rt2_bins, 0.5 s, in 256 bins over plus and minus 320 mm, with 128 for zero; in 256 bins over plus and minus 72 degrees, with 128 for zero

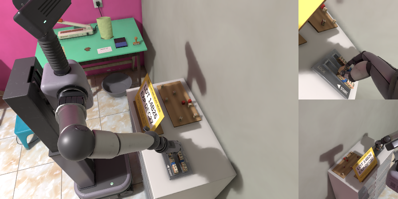R 434 -317 76, 0 0 -100, 100 1 0, 5, tips 13 27 104, 13 50 105, 5 38 52, -9 36 47. Base. Camera 264 -672 899, 14 63 -76, 97 -23 -2

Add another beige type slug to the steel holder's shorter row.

0 129 128 120 129 129 128 255 128 128 128 128 128 128 128 128 128 128 128 128 128 128 128
